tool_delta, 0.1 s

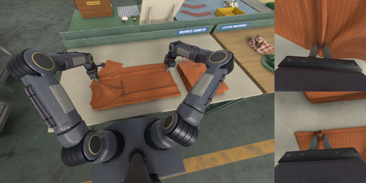R 263 658 586, 0 100 0, 18 0 -98, 19. L -326 658 473, 0 100 0, 17 0 -98, 20. Base. Camera 672, 0 88 48, 100 0 0

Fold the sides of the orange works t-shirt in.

R500503503499500500497 L501503504499500500498
